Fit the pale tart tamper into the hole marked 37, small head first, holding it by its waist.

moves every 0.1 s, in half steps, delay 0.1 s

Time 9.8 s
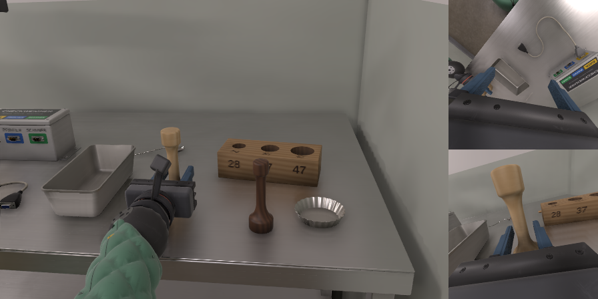C523 R472586434517497598599500483040e456572254 L393533436500600500456500590110e289494505

hold
hold
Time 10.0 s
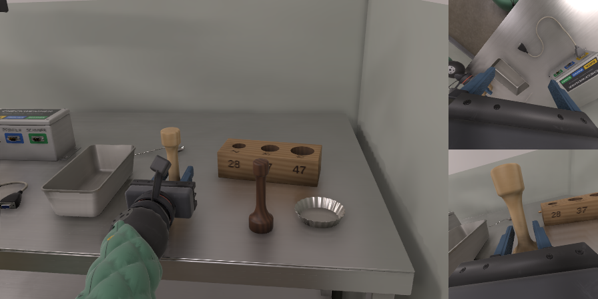C523 R472586434517497598599499483023e456572254 L393533436500600500456500590110e289494505

R498492497
R498480497
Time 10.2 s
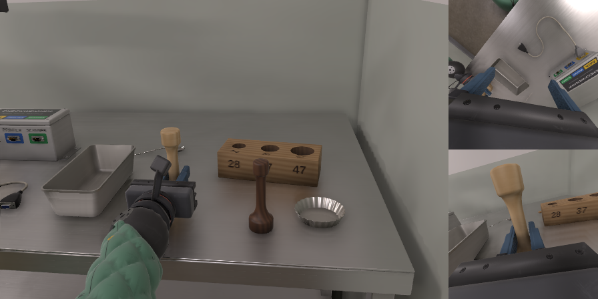C523 R472586434517497598599500483023e456572254 L393533436500600500456500590110e289494505

R498462497
R499436498e533436511
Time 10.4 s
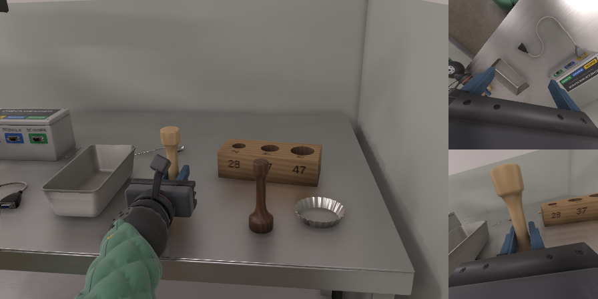C523 R472585434517497598599500483023e457571254 L393533436500600500456500590110e289494505

R499414498e541414512
R499402498
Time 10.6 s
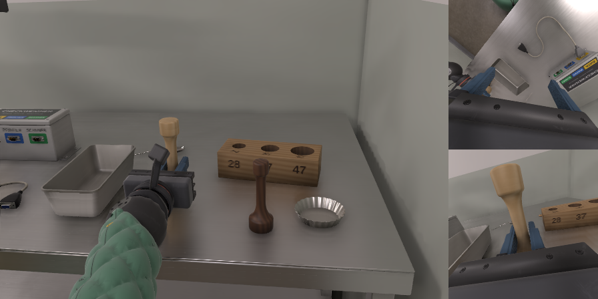C523 R472577434517496598598500483023e463558255 L393533436500600500456500590110e289494505

R498406497
R498428497
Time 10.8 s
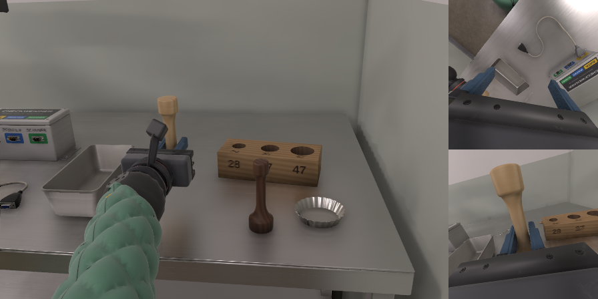C523 R472567434517496598598500483023e467548255 L393533436500600500456500590110e289494505

R499452498
R500478497
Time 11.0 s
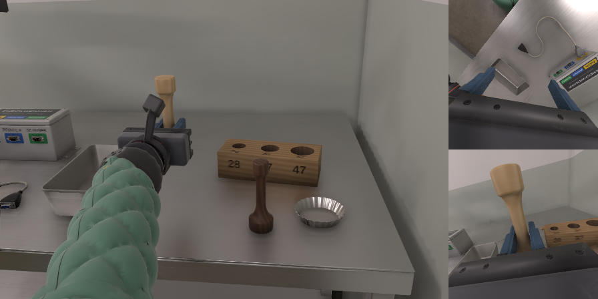C523 R471561434517497598598500483023e468545255 L393533436500600500456500590110e289494505

hold
R498496497
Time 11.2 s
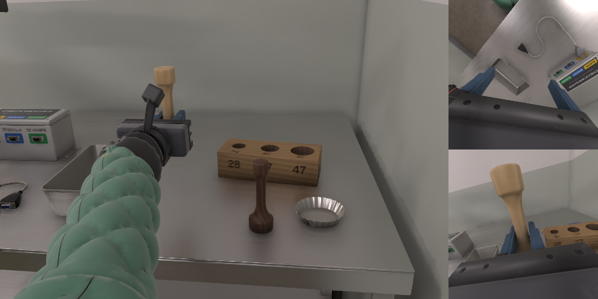C523 R472558434517497598599500483023e469543255 L393533436500600500456500590110e289494505

hold
hold
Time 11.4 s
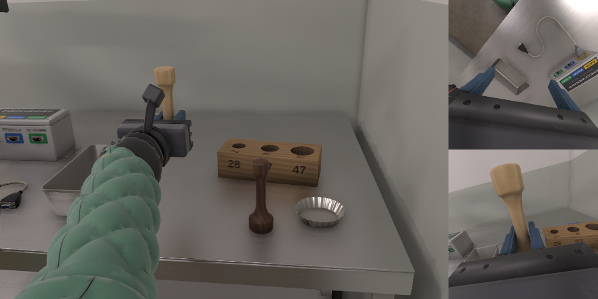C523 R472558434517497598599500483023e469542255 L393533436500600500456500590110e289494505

hold
R502494499500502507500
R506490501502502516500
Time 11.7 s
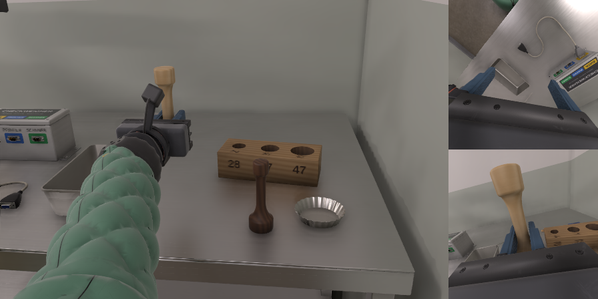C523 R471558434517497598599500483023e469542255 L393533436500600500456500590110e289494505

R511484505505504531500
R518478507508506549500
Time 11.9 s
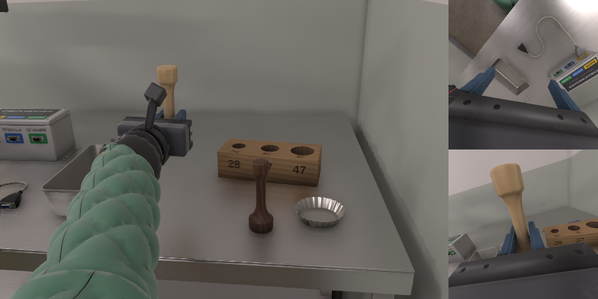C523 R473558435519497598598508482023e469543255 L393533436500600500456500590110e289494505

R527472513513508565500
R535468517517510574500
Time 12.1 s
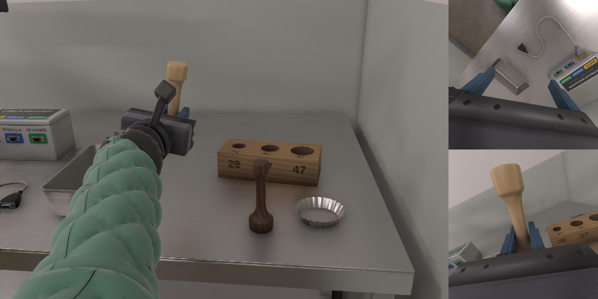C523 R474556436521498598595523480023e469543256 L393533436500600500456500590110e289494505

R543466521521512579500
R548468525522514581500
